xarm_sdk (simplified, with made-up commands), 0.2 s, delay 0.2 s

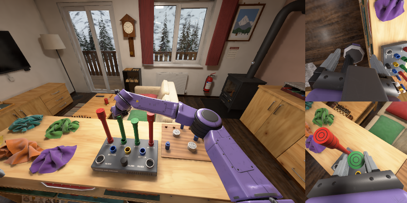R 648 54 310, 53 28 -80, 47 -88 0, 46. L 381 465 330, 0 0 -100, 72 -69 0, 94. Base. Camera 136 -22 712, 81 -22 -54, -26 -97 0
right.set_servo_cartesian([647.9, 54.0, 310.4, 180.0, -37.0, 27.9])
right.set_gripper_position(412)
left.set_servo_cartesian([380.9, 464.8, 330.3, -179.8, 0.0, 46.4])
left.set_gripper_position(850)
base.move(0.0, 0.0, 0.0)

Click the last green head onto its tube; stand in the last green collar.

right.set_servo_cartesian([644.6, 60.5, 308.3, 180.1, -37.0, 27.9])
right.set_gripper_position(323)
left.set_servo_cartesian([380.8, 464.2, 330.5, -179.8, 0.0, 46.4])
